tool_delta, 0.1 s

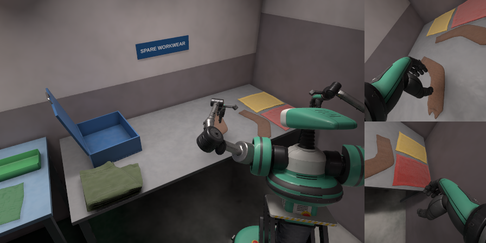R 793 792 1283, 3 100 -1, 4 0 100, 48, tips 15 15 125, 21 79 126, 4 78 126, -13 79 121, -27 81 109. L 216 836 1299, 0 99 14, -31 13 -94, 46, tips 15 -16 125, 21 -77 125, 4 -77 125, -12 -78 122, -28 -80 109. Base. Camera 1003, -2 55 84, 100 4 0

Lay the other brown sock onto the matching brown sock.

R500501500500500500499t500500500m500500500r500500500l500500500 L530480486501499489499t500500500i500500500m500500500r500500500l500501500 B500500500
